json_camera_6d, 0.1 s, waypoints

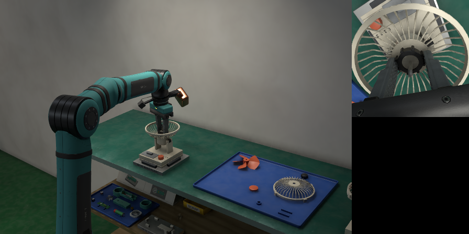R -56 56 1772, 5 93 37, -58 -28 77, 40. Camera 863, -5 -92 -38
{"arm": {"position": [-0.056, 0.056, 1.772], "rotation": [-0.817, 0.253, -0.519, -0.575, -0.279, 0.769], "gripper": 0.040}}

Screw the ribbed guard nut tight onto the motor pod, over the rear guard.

{"arm": {"position": [-0.056, 0.057, 1.773], "rotation": [-0.921, -0.103, 0.375, 0.386, -0.368, 0.846], "gripper": 0.028}}
